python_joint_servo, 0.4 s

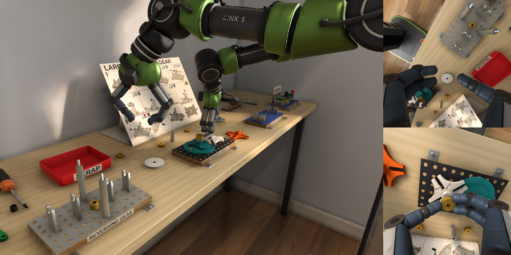R joints -38 8 67 -37 -91 -65, 425 -31 861, 0 1 -100, -31 95 1, 16, tips 0 -16 128, 12 16 130, -12 16 130. L joints 7 -18 114 -17 -59 -153, 404 290 981, 0 0 -100, 87 50 0, 33, tips 0 26 130, 12 -24 131, -12 -24 131. Torso joints 835. Base. Camera -19 660 1177, 57 -75 -35, -79 -61 2
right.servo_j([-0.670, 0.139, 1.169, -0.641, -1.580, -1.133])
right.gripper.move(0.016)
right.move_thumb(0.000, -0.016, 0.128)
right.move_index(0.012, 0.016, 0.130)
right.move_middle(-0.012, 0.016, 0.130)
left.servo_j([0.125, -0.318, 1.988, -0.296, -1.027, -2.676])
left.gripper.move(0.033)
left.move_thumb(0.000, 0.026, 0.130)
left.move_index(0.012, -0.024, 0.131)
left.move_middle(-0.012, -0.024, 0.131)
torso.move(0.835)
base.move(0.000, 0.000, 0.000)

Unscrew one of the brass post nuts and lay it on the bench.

right.servo_j([-0.631, -0.066, 1.417, -0.608, -0.910, -2.092])
right.gripper.move(0.001)
right.move_thumb(0.000, -0.009, 0.125)
right.move_index(0.012, 0.010, 0.127)
right.move_middle(-0.012, 0.010, 0.127)
left.move_index(0.012, -0.025, 0.131)
left.move_middle(-0.012, -0.025, 0.131)
